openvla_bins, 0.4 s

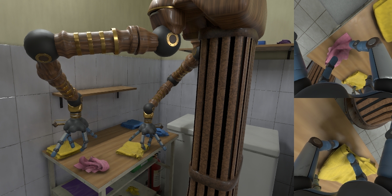R -4 356 1267, -6 99 10, -49 6 -87, 42, tips 0 -31 179, 146 0 158, 0 31 179, -146 0 158. L -404 284 1000, -2 98 17, -88 -10 47, 55, tips 0 37 179, 146 0 157, 0 -37 179, -143 0 161. Base. Camera 592, 3 -98 -17

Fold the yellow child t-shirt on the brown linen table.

128 128 128 128 128 128 40 128 134 128 128 128 128 128 124 127 128 128 128 128 128 128 128 128 128 72 128 128 128 128 128 128 128 128 128 128 128 128 128 128 128
